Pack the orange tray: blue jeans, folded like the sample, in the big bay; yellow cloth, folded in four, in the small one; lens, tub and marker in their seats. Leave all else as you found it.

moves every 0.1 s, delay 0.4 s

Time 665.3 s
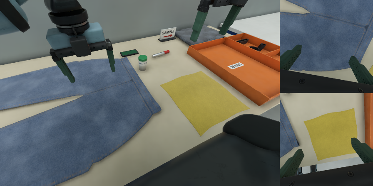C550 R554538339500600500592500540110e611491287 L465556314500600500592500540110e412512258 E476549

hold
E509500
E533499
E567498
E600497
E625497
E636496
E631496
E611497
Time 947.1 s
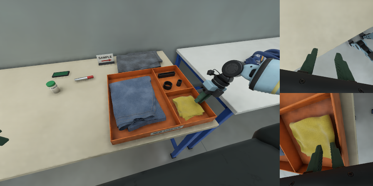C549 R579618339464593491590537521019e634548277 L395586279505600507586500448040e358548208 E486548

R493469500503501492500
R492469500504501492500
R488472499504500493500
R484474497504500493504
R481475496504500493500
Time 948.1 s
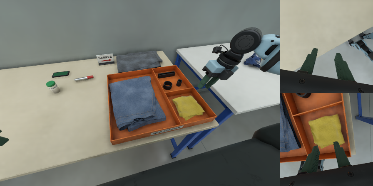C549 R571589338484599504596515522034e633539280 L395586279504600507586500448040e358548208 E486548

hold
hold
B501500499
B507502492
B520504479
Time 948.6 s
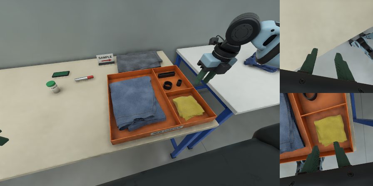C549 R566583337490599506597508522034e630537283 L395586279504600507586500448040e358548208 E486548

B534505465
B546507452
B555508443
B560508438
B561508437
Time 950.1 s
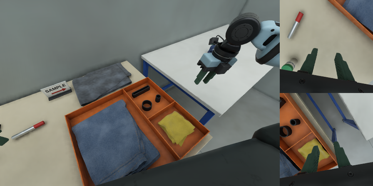C549 R566583337490599506597509522034e630537283 L395586279505600507586500448040e358548207 E486548

hold
hold
hold
hold
hold
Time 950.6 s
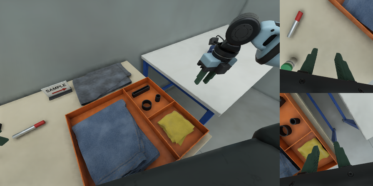C549 R566583337490599506597509522034e630537283 L395586279504600507586500448040e358548208 E486548

R500505500e500512502 L500505500e500508502
R500514500499500500500e499531505 L500514500499500500500e500523504
R501523499e498545507 L500522499e500533505
R500525501e498548506 L500524500e500536504
R500524500e497547506 L500524500e500537504
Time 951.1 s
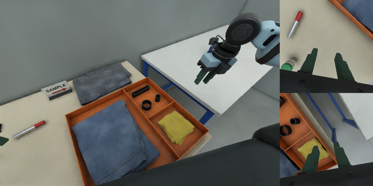C549 R566583337490599507597509523034e630538283 L395585278504600508586500448040e358548207 E486548

R500517500e497542505 L500518500e500533504
R500511500501500500500e496537506 L500512500501500500500e500529505
R500504500e495526505 L500504500e501519504
Re496512503
L500499501
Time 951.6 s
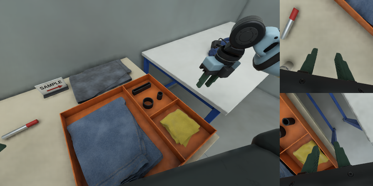C549 R567583332489599505597509522034e630550282 L396586274505600507586499448040e359555205 E486548

R500502500
hold
E503500
E521500
E551500
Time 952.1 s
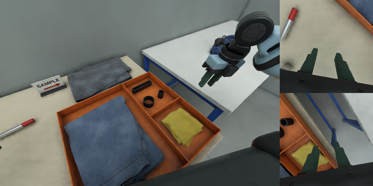C549 R567581331489599506597509522034e629554282 L396584273505600507586500448040e360557205 E486548

E582500
E599500
E595500
E570500
hold
hold
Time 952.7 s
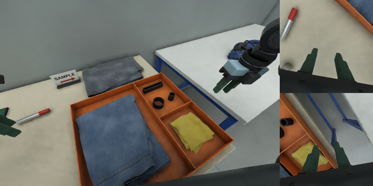C549 R588581313491599508600509500034e638554252 L409584295506600506572500431040e358557237 E499548

hold
hold
hold
hold
R498500502500500500503 L497500503500501501507
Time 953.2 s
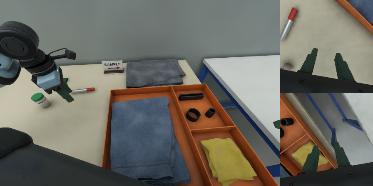C549 R609581284494599510595509471034e638554210 L432584319508600504548500412040e367557278 E516548

R489499510499499500500 L486501517499504502500e501496502
R480498519498498501500e494502529 L475503533498507504514e501495504
R475498524498498501500e493495533 L468503541498509505500e505497508
R474498525498498501500e492493533 L467503542498509506508e508497511
R475498524498497502500e490492532 L468503541499509506500e509494513
R475498523498497502500e489491531 L468502542499510506507e510494514
R475498523498498501500e488489530 L467502542498510506500e512495516
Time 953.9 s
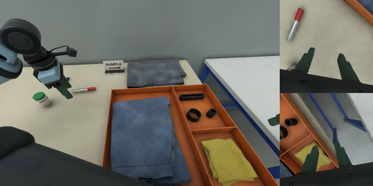C549 R604580289493599509596509472037e636554220 L425584328504600502542500409055e368555281 E516548

R474498524498498501500e487490530 L468504541498509506500e515494518
R475497524498498502500 L472508534499507505500
R475498524498498502503e483494529 L477512527500506504500
R475498524498498502500e482494528 L480514524501505504500
R475497524498497501500e480495528 L480514524501505503504
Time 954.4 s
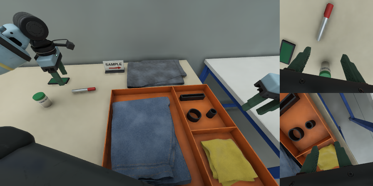C549 R590579302491599504597510476037e630549237 L408586350494600498525499403070e374552289 E516548

R475498524498497501500e478494528 L480515524500505503500
R474498524498498502500e478487526 L480514524500505503500
R475498524498498502500e478488523 L481514523500505504500
R477498522499498501500 L482514521501504504500
R485498513 L489509514501503502500
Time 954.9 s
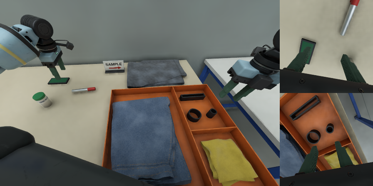C549 R576578314488599499597512480040e619546253 L395592365487599497515499401074e380553295 E516548

R495499504
hold
L500499500
hold
hold
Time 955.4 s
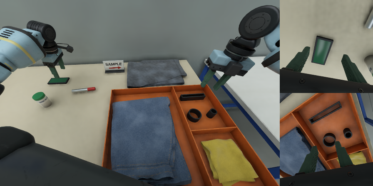C549 R566577324486599496598513482040e611542261 L387598374483599498508499400074e386553299 E516548

hold
R500500500 L501500500
L500506501500500500497
L497516502500501500500
L495524503500502500495
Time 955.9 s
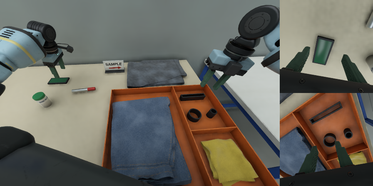C549 R566577324486599496598513482040e611542261 L387598374483598499508500400074e386553299 E516548

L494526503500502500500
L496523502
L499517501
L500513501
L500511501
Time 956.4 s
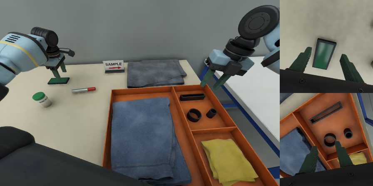C549 R566577324486599496598513482040e611542261 L385607375483598499506500400066e387557299 E516548

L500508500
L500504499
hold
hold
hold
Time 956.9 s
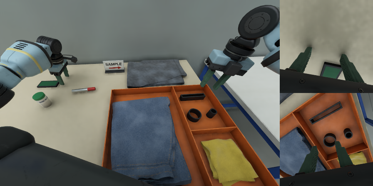C549 R566577324486599496598513482040e611542261 L385614376483598499506500400066e388559299 E516548

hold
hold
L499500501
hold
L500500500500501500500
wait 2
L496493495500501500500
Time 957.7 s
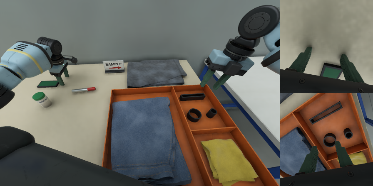C549 R566577324486599496598513482040e611542261 L385614376483598499506500400066e388559299 E516548

L491488489
L484489484500501500500
L479496483
L478502488
L481506495
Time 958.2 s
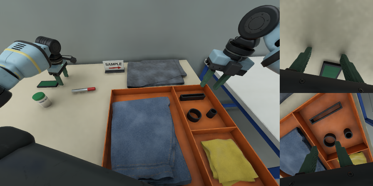C549 R566577324486599496598513482040e611542261 L383612373482598499504500400066e384559297 E516548

L489509498
L496510500
L500506500
hold
L500500500
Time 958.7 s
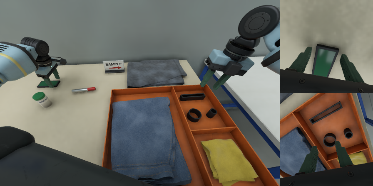C549 R566577324486599496598513482040e611542261 L373613368483598499504500400066e378558292 E516548

hold
L500500500500500500492
hold
L500501500500500500492
hold
L500501500500500500492
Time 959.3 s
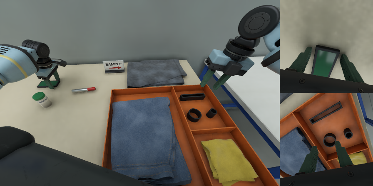C549 R566577324486599496598513482040e611542261 L373614368482598499504500400065e378559292 E516548

hold
L500501500500500500492
hold
hold
L500495500
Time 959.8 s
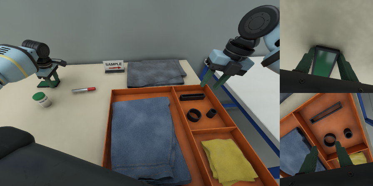C549 R566577324486599496598513482040e611542261 L373614368482598499504500400051e378559292 E516548

L501488500e498492500
L504475498
L507468496
L505477497
L502492499
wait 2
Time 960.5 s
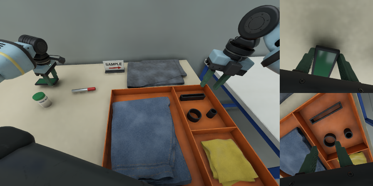C549 R566577324486599496598513482040e611542261 L375605368482598500503500400051e377555291 E516548

R498499500500500502500 L509494498499498500500
R494498500500500503500 L518487495499495500500
R491498499501500504500 L528481493498493500500
R489498499502500505500 L534478492497492500500
R489498499502500506500 L538476492497491500500
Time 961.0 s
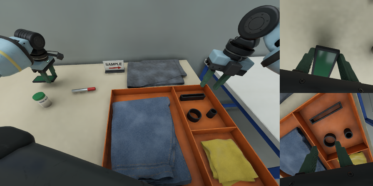C549 R565577324485599496597514482040e611542261 L377603367483598499505499400051e377554291 E516548

R488498500501500506497 L538477491497490499500
R488497499501500505500 L539480490497490499500e509489510
R487497499502500505500 L540482489496490499500e509482510
R488497499502501506500 L541484489495489498500e511481511
R489497500501501506500 L542486489494489497500e513483511
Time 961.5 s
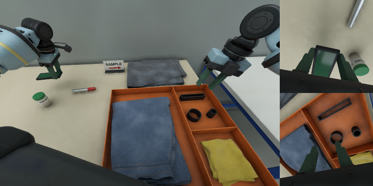C549 R560576324476597498596524483038e611544261 L394591363484598492520495402051e380553295 E516548

R488498500501500506500 L543489489494488497500e513482510
R487497499502500506500 L544490488494488497500e513481509
R488497499502500505500 L545492488493488497500e515482509
R489496499502500505500 L546492488493488496500e516481509
R488497499502500506500 L545494488493487496500e517483510
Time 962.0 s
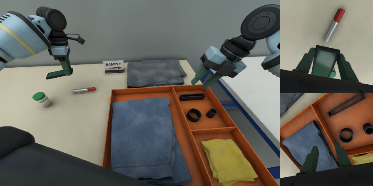C549 R553574324466594501593534483037e611546261 L417583357490598481539486409051e386544301 E516548

R488497499501500506500 L546496488493487495500e515489507
R488497500501500506500 L547497488493487494500
R488496500502500506497 L547497489494487494500
R488499499501501505500 L547500488494487494500
R488497499502501505500 L547499488494487493500
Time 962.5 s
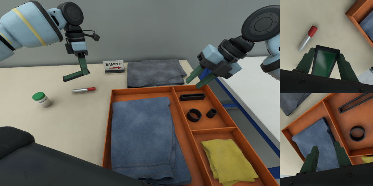C549 R547573323456590504589544484037e612549260 L441580350502594467558472423051e395535306 E516548

R488496500502500506500 L546499489494487492500e510506505
R489497499502500506500 L546500489495487492500e510504505
R488497499501500505500 L546500490496487492500e510504505
R488496499502500505500 L546499490496487492500e509505504
R488498499501500506500 L545501490496487492500e507508503
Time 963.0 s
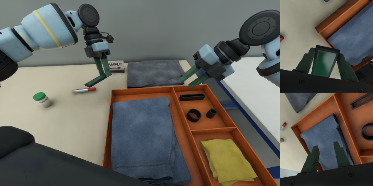C549 R540571323447585507583553485034e611551260 L466579344522589460570457443051e402538309 E516548

R488496500502501506500 L545499491497487491500e508507504
R488496500502501506500 L545500491497487491500e507507503
R488497499501500506500 L545500491497487491500e508508503
R488497499501500506500 L544500492497487491500e507508502
R489497499502500505500 L542500492498488492500e509507503
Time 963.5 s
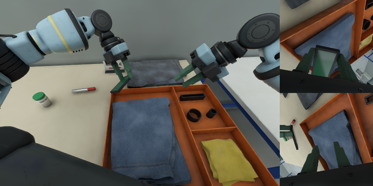C549 R534569322439579510577562486034e611554260 L491579338543581461574443464051e407540311 E516548

R491498499502500504500 L535501493498490493500e507506502
R493498500501500503500 L527500495498492494500
L514499498
R498500500500500501500
L500500500
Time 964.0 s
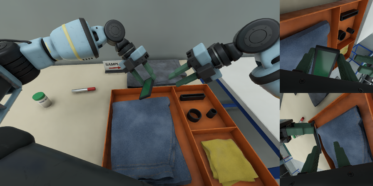C549 R528567322432572512571569488034e610557260 L513579333562572469571432484051e412544313 E516548

hold
hold
hold
R488512501500500500492
R477522503
R478521502e490507506
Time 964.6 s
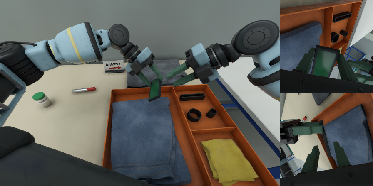C549 R527567322430571512570571488034e610558260 L517579333565570470570429488051e413545313 E516548

R487512502
R491509501
R492508502
R495505501
hold
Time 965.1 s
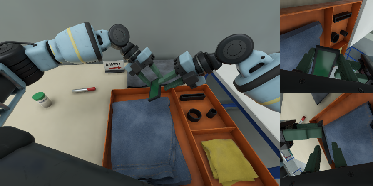C549 R519575323430571512570571488026e607561262 L517579333565570470570429487051e413545313 E516548

hold
hold
hold
R499501501500500500494
R498502501
R498502500500500500492
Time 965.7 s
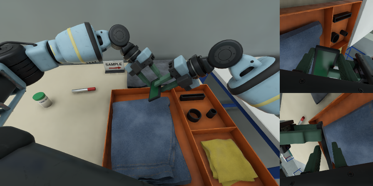C549 R517577323430571512570571488026e605562263 L517579333565570470570429487051e413545313 E516548

hold
R500500500500500500495
hold
hold
R501500500500500499497
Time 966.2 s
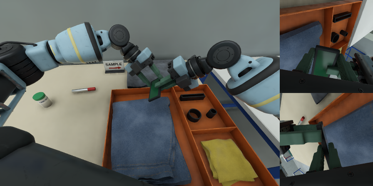C549 R516578323430571512570571488012e605563263 L517579333565570470570429487051e413545313 E516548

R501500500500500499497
R501500500500500500497
R501501500500501500497
R501500500500501500497 L499499500500500500500
R501500500500500500497
R501500501500500500497 L499499501
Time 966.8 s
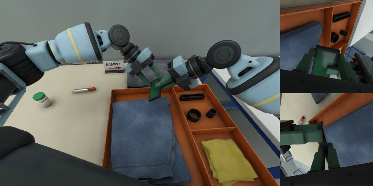C549 R516577323430571512570571488008e605562263 L517579333565570470570429488051e413545313 E516548

R501501500500501500497
R501501500499501500497
R501500500
hold
L499499500500500500519
hold
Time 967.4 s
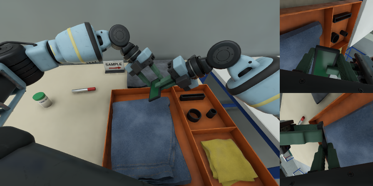C549 R516577323430570513570571488008e605563263 L517579333565570470570430487051e413545313 E516548

hold
hold
hold
hold
R500500500501500500497 L499499501
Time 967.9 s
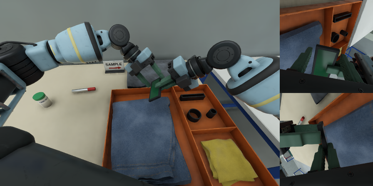C549 R516578324430571512570571487008e605563263 L517579333565570470570430488070e413545313 E516548

R500500500501500500497 L494493503
R500500500500500500497 L487487506
R500499500500500500497 L480486507501499501500
R500500500500499499497 L476488506502499503500
R503500500500497498497 L468488506503499505500
R506500501500494497497 L461487507503498506500
R510500502501490495497 L456488507503498507500e474486488
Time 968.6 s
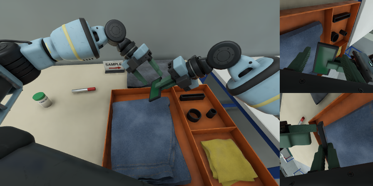C549 R516578324430571513570571488008e605563263 L512575335565570471570430488070e410543312 E516548

R513501502502487493497 L454492504504498508500e474487487
R515501502502486492500 L453495501504498509500e473489485
R515501502501487492500 L453499498505498510500
R515500503501487492497 L453501496506498510500
R515501503501487492497 L452504495505498511500
